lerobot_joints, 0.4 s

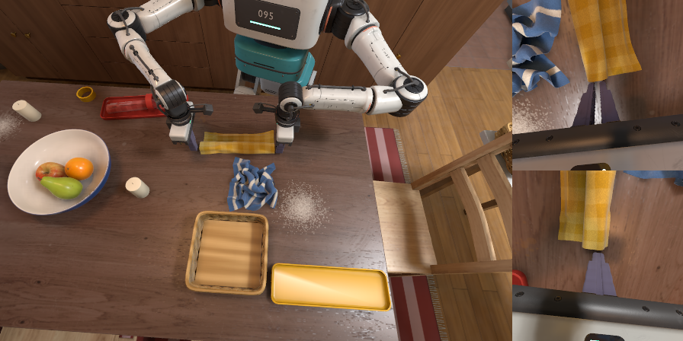R joints 88 29 -89 87 88 -90 -49, 507 -132 23, 0 0 -100, 96 29 0, 0. L joints 86 43 -88 115 87 -91 -1, 403 156 22, 0 0 -100, -96 -29 0, 10. Torso joints 231. Base. Camera 845 215 754, -41 -13 -90, -34 94 2
{"right_j1.pos": 87.9, "right_j2.pos": 29.2, "right_j3.pos": -89.3, "right_j4.pos": 86.9, "right_j5.pos": 88.1, "right_j6.pos": -89.6, "right_j7.pos": -49.1, "right_grip.pos": 0, "left_j1.pos": 85.6, "left_j2.pos": 42.6, "left_j3.pos": -87.6, "left_j4.pos": 114.7, "left_j5.pos": 86.9, "left_j6.pos": -90.7, "left_j7.pos": -1.0, "left_grip.pos": 8, "t1.pos": 230.8, "forward.pos": 0.0, "left.pos": 0.0, "turn_left.pos": 0.0}

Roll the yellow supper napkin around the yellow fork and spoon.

{"right_j1.pos": 90.6, "right_j2.pos": 29.6, "right_j3.pos": -87.1, "right_j4.pos": 88.8, "right_j5.pos": 90.4, "right_j6.pos": -93.1, "right_j7.pos": -47.6, "right_grip.pos": 16, "left_j1.pos": 88.8, "left_j2.pos": 41.4, "left_j3.pos": -84.7, "left_j4.pos": 115.0, "left_j5.pos": 91.0, "left_j6.pos": -94.2, "left_j7.pos": 0.6, "left_grip.pos": 16, "t1.pos": 231.0, "forward.pos": 0.0, "left.pos": 0.0, "turn_left.pos": 0.0}
